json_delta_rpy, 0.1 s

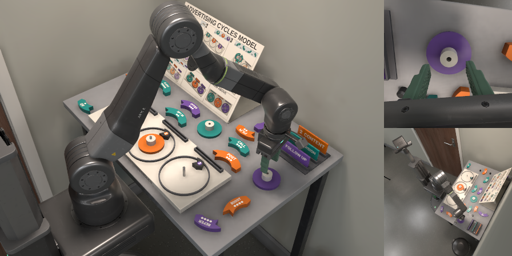R 526 -234 77, 0 0 -100, -98 -20 0, 52. Base. Camera -210 -767 1040, 46 57 -68, 77 -63 0

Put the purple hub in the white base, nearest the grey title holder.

{"arm": {"position": {"x": -0.5, "y": 0.6, "z": -7.0}}}
